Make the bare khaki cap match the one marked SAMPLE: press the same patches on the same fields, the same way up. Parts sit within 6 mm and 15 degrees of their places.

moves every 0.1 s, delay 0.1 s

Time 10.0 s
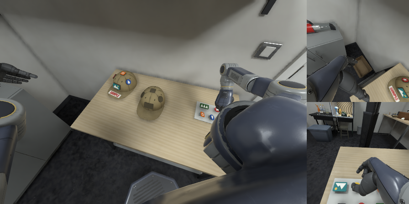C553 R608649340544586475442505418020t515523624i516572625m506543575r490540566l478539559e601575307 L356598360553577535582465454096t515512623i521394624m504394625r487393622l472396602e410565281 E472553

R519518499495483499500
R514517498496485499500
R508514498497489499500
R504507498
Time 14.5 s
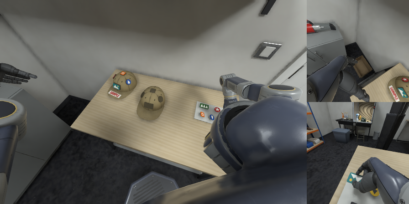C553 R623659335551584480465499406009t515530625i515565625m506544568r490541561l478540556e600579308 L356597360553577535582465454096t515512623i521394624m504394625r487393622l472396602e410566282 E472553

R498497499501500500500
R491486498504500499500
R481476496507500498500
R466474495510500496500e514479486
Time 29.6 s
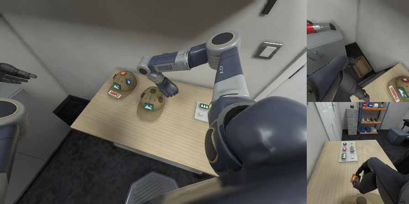C553 R527633369527586543572512432007t516532623i516563625m507544568r490541561l479540555e554554339 L356597360553577535582465454096t515512623i521394624m504394625r487393622l472396602e411566281 E472553

R461497512502484494500
R461500512502484493500
R463504511503484493500
R471511508503486495500
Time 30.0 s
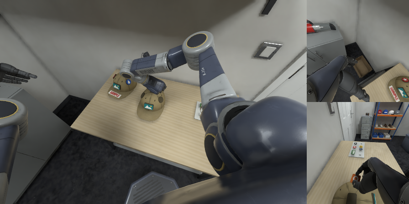C553 R511631375524583550586506449007t516532623i516563625m507544568r490541561l479540555e536556340 L356597360553577535582465454096t515512623i521394624m504394625r487393622l472396602e411566281 E472553

R481515505502489496500e474511496
R491511503501493498500e483507497
R497504501
hold
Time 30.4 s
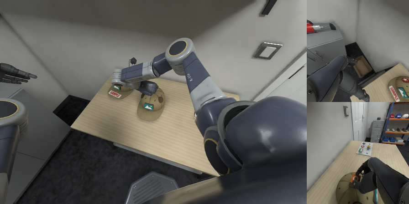C553 R500636379520580557594500467007t516532623i516563625m507544568r490541561l479540555e525560338 L356597360553577535582465454096t515512623i521394624m504394625r487393622l472396602e412566281 E472553

R501500499500500500500
hold
hold
hold
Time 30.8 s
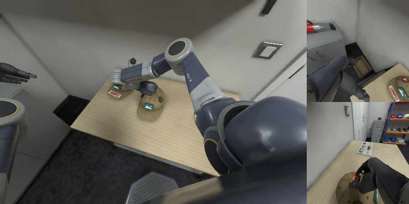C553 R499637379520580557594500467007t516532623i516563625m507544568r490541561l479540555e525560338 L356597360553577535581465454096t515512623i521394624m504394625r487393622l472396602e411566281 E472553

hold
hold
R502499499
hold
R502499499
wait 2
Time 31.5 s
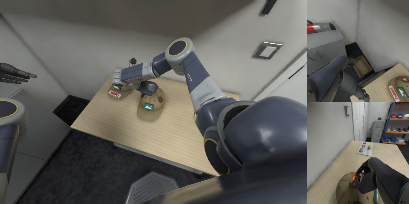C553 R500637379520580557594500467007t516532623i516563625m507544568r490541561l479540555e525560338 L356597360553577535581465454096t515512623i521394624m504394625r487393622l472396602e411566281 E472553

R502508502498501500500
R503516505497502500500
R502516505497502499500
R501512502498501499500
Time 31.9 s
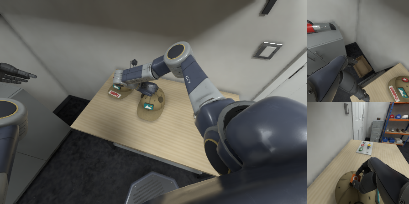C553 R500640380521581555594499466007t516532623i516563625m507544568r490541561l479540555e524563338 L356597360553577535581465454096t515512623i521394624m504394625r487393622l472396602e411566282 E472553

R501509500499501500500
R501507499
hold
hold
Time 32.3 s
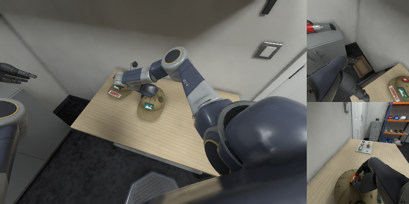C553 R500645381523582553593497464007t516532623i516563625m507544568r490541561l479540555e522567337 L356597360553577535581465454096t515512623i521394624m504394625r487393622l472396602e411566282 E472553

Rt499501500
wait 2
R501499499
R501496499
R501495499
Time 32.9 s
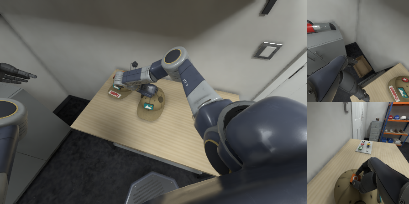C553 R500645381523582553593497464007t516532623i516563625m507544568r490541561l479540555e522567337 L356597360553577535581465454096t515512623i521394624m504394625r487393622l472396602e411566282 E472553

R501495499
Rt500501500r500500499
R501498499
Rt499500501i499501501m500499506r500499505l500499505
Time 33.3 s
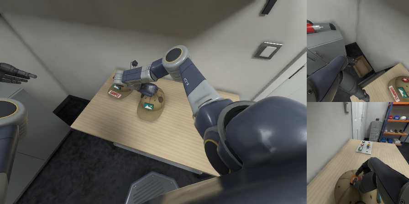C553 R500643381522582553593497464005t515533623i516562624m507544568r490541561l479540555e523566338 L356597360553577535581465454096t515512623i521394624m504394625r487393622l472396602e411566281 E472553

Rt499502501i499499501
Rt500502501
Rt500504500i500496500
Rt500505500i500495500
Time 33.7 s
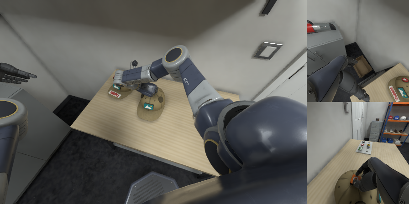C553 R500643381523582553593497464003t515534624i515561625m507543574r490540566l478539560e523566337 L356597360553577535581465454096t515512623i521394624m504394625r487393622l472396602e411566281 E472553

Rt500505500i501495500
Rt500504500i501495500
R501498499t500494500i499504500
R501494499t500484500i499514500
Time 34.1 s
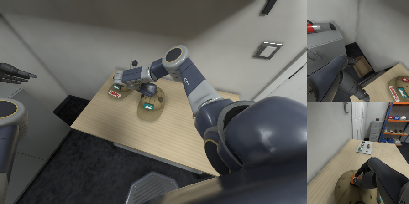C553 R500643381523582553593497464000t515540624i516556626m507543574r490540566l478539560e523566338 L356597360553577535581465454096t515512623i521394624m504394625r487393622l472396602e411566281 E472553

R500488498t500482500i499517500
R498478493e501485501 Le497499498
R499471488e504479501 Le498499498
R511479485499504501500
